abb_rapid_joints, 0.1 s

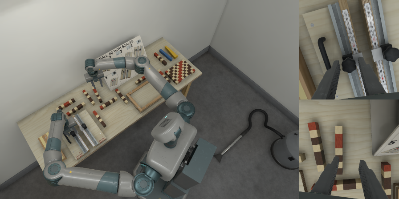R joints 93 25 -90 65 -89 92 75, 757 -195 128, 0 0 -100, -57 -83 0, 44. L joints 99 29 -109 82 -79 77 23, 698 190 74, 0 -1 -100, -44 -90 1, 41. Torso joints 698. Base. Camera 10 328 1472, 23 -42 -88, -85 -52 2
T_ROB_R: MoveAbsJ [93.0,24.7,-89.7,65.2,-88.6,92.2,74.9], vmax, fine, tool0;
T_ROB_R: g_MoveTo 43.9;
T_ROB_L: MoveAbsJ [99.5,29.4,-109.2,81.8,-79.5,76.5,23.5], vmax, fine, tool0;
T_ROB_L: g_MoveTo 40.7;
Set_torso [697.9];
Set_base [0.0,0.0,0.0];

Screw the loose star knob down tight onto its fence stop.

T_ROB_R: MoveAbsJ [93.0,24.7,-89.7,65.1,-88.6,92.2,74.9], vmax, fine, tool0;
T_ROB_L: MoveAbsJ [100.9,29.0,-111.6,82.1,-78.1,75.0,62.4], vmax, fine, tool0;
Set_torso [696.9];
Set_base [0.0,-0.1,0.0];
